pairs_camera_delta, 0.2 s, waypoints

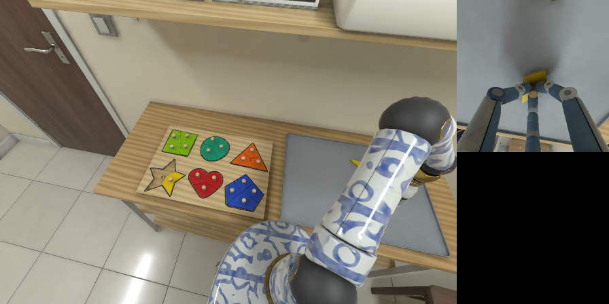R 579 170 778, -1 57 82, 90 36 -25, 10, tips 0 -13 146, 12 7 146, -11 6 146. Base. Camera 1526, 0 -57 -82

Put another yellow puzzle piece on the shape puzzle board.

position x=+0 y=-4 z=-6 grip=-10 thumb thumb_x=+0 thumb_y=+7 thumb_z=-4 index index_x=-9 index_y=-5 index_z=-5 middle middle_x=+9 middle_y=-5 middle_z=-6 | base forward=+0 left=+0 turn_left=+0.0
